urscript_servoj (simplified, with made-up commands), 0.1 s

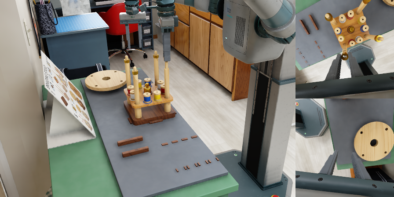R joints 99 58 -88 119 -81 96 -13, 516 -311 212, 0 0 -100, 96 -27 0, 45. L joints 129 27 -113 115 -60 74 61, 496 94 289, 0 0 -100, -27 -96 0, 23. Torso joints 735. Base. Camera 917 1204 749, -25 -84 -48, -95 31 -5
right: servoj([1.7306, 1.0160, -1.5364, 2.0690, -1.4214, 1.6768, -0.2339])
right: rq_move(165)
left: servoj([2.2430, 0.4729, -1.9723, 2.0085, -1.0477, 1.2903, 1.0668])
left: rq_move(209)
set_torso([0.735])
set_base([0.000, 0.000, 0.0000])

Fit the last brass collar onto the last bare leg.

left: servoj([2.2338, 0.4691, -1.9770, 2.0101, -1.0582, 1.2817, 1.0713])
left: rq_move(221)
set_base([0.000, 0.000, 0.0002])
